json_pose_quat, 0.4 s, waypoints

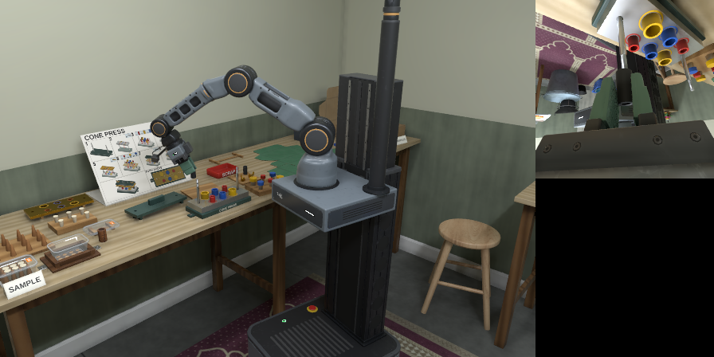R 387 -339 180, -40 24 -88, -53 -85 0, 18. Base. Camera 973 1133 733, -50 -79 -35, -85 53 -1
{"arm": {"position": [0.387, -0.339, 0.180], "rotation": [0.064, -0.933, 0.269, 0.232], "gripper": 0.018}, "base": [0.000, 0.000, 0.000]}

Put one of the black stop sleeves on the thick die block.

{"arm": {"position": [0.379, -0.334, 0.177], "gripper": 0.000}}
